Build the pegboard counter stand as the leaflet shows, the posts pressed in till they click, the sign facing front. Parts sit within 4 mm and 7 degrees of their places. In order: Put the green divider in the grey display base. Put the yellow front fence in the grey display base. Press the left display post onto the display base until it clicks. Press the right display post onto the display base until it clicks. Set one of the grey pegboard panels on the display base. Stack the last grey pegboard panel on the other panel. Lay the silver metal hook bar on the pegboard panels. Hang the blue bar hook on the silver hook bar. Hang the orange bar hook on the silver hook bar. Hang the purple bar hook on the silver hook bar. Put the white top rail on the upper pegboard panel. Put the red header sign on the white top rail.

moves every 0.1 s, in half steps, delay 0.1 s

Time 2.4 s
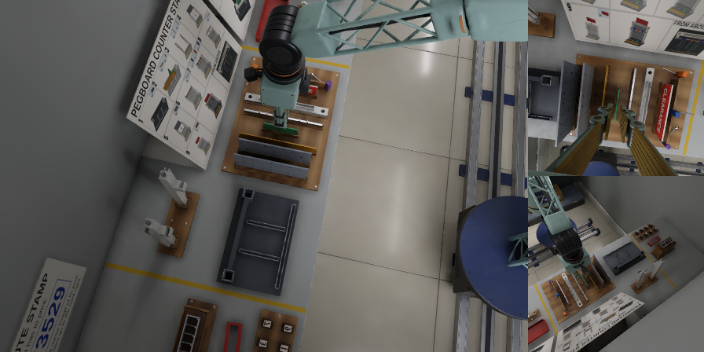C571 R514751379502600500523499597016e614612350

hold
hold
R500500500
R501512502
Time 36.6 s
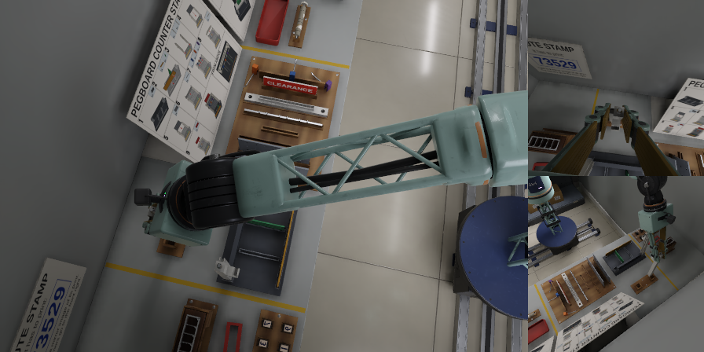C571 R454708307451586511522500597028e603593301

R590492554
R590494554
R589498555
R589496555
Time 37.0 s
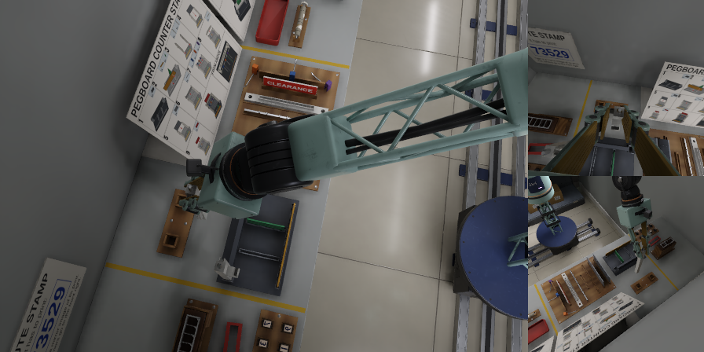C571 R471707317451586511522501598028e613572308

R587496554
R582498551
R567502543
R552506534
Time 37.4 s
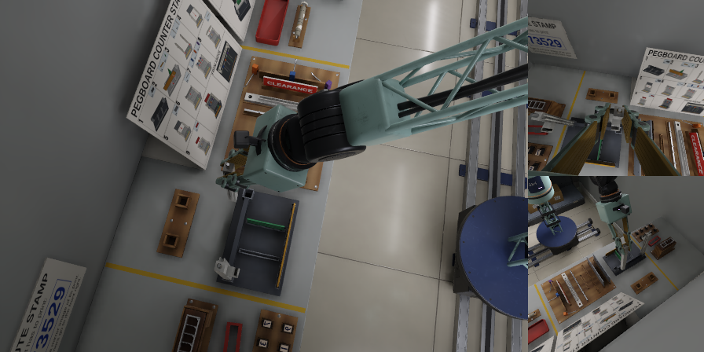C571 R488706328451587511522501598028e622560315

R528514520
R511520506
R501514502
hold
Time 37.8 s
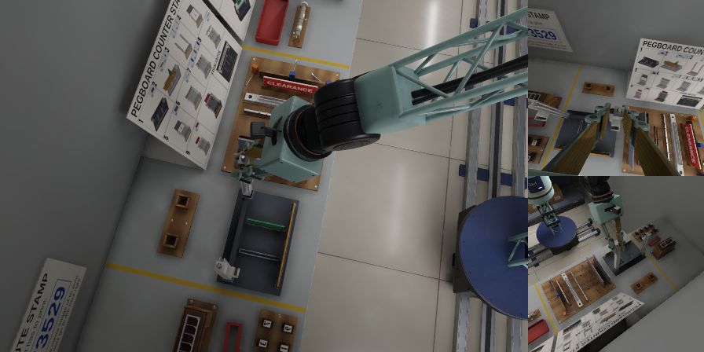C571 R492709330454588511522500597028e622559316

hold
hold
R500502500
R500504500
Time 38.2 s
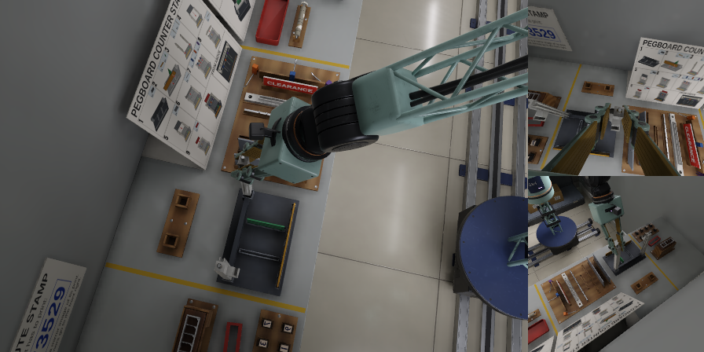C571 R493709331454588511523500597028e622559316

R500508500
R500510500
R502508499498500501500
R502506499
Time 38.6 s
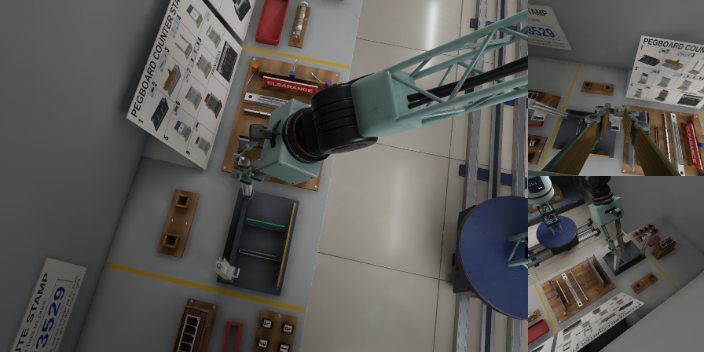C571 R493711330453588511523500597028e622560316

R500508500
R500510500
R500508500
R500508500
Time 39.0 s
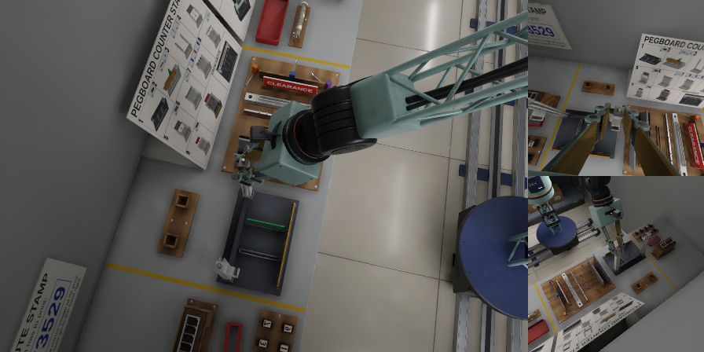C571 R493713330453588511523500597028e621561316

R500508500
R500506500
hold
hold
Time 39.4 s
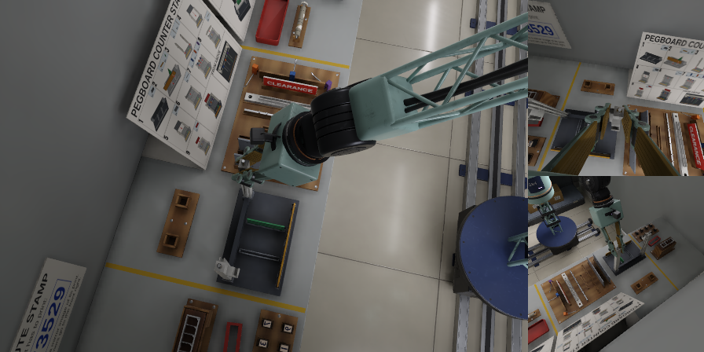C571 R493714330453588511523500597028e621562316

hold
R500510500
R500520500
R500524500
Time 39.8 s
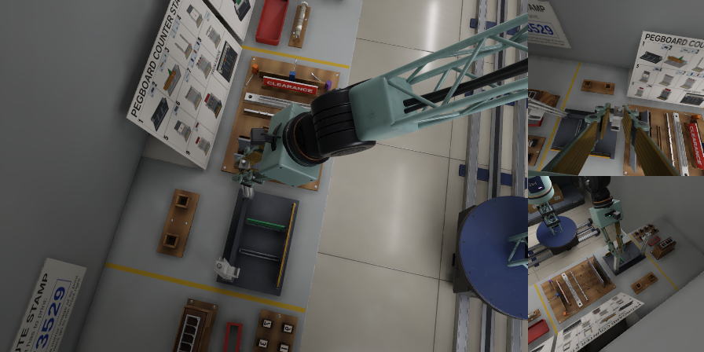C571 R492717330453588510523500597028e620563316

R500522500
R500518500
R498518501
R498514501
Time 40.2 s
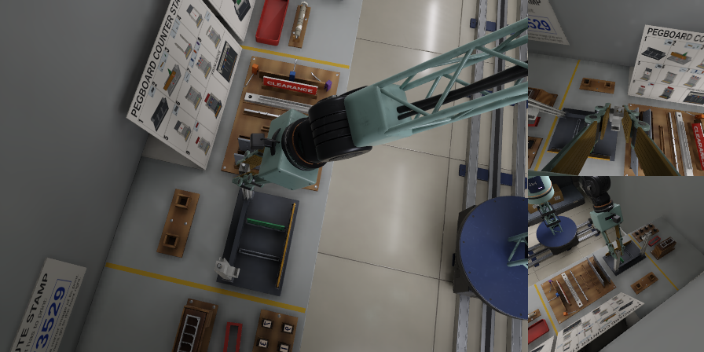C571 R492720330453588510523501597028e618565317

R498516501
R498520501
R498522501
hold
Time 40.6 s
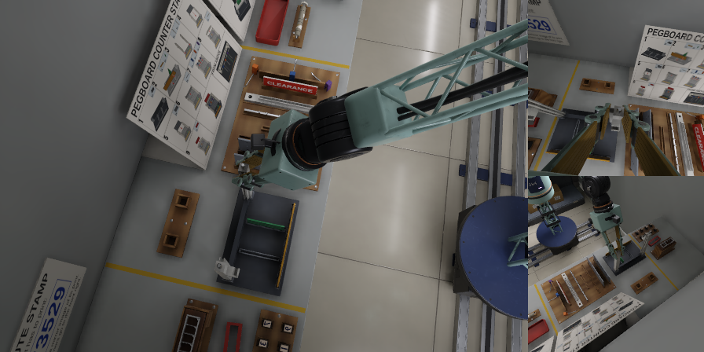C571 R492721330452587511522501597028e618566317

hold
R500512500
R502506499
R503500500
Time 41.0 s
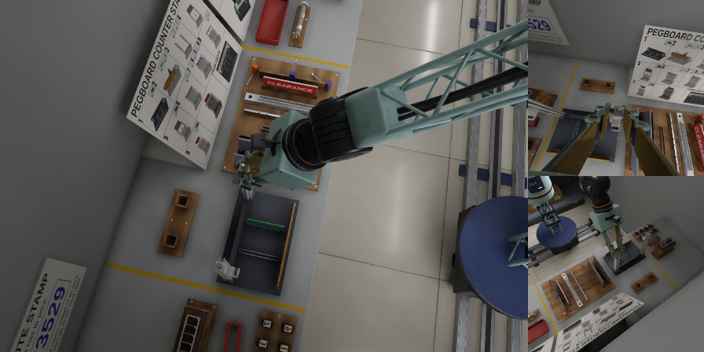C571 R492721330453587511523501597028e618565317

R503494500
R500492500
hold
hold
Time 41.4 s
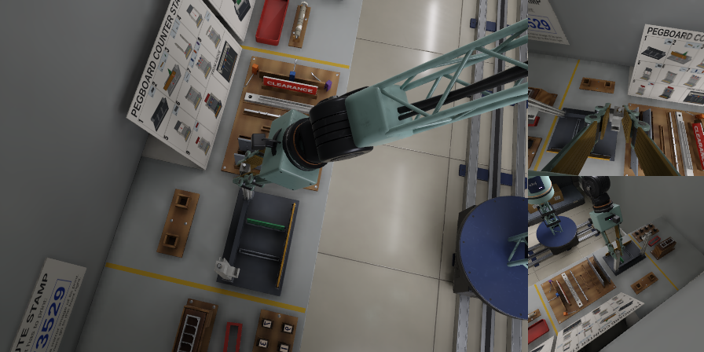C571 R493721330453588510523500597028e618565317

R500498500
hold
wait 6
R500500500500500500514
hold
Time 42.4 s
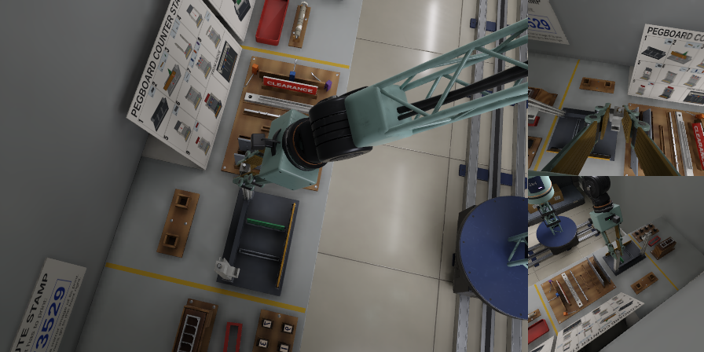C571 R493721330453588510523500597028e618565317

hold
hold
hold
hold
